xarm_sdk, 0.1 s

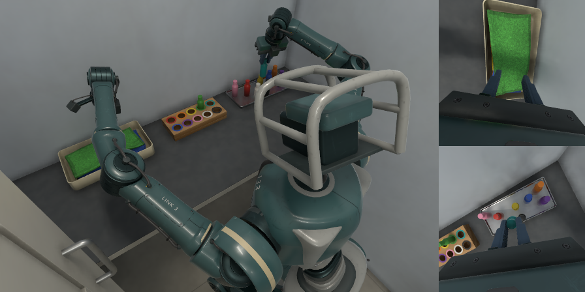R 488 -452 184, 33 -18 -93, -49 -87 0, 18. L 647 189 155, 23 14 -96, 91 -39 16, 44. Base. Camera -73 391 781, 47 -47 -75, -72 -69 -2
right.set_servo_cartesian([487.5, -451.9, 183.8, 180.0, -22.0, -29.4])
right.set_gripper_position(139)
left.set_servo_cartesian([647.3, 188.9, 154.5, 170.5, -12.7, 69.0])
left.set_gripper_position(341)
base.move(0.0, 0.0, 0.0)

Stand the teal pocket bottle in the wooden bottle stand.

right.set_servo_cartesian([502.1, -419.2, 186.8, 180.0, -22.0, -26.9])
right.set_gripper_position(95)
left.set_servo_cartesian([647.3, 189.1, 154.5, 170.5, -12.7, 69.0])
base.move(-0.1, 0.0, 0.0)
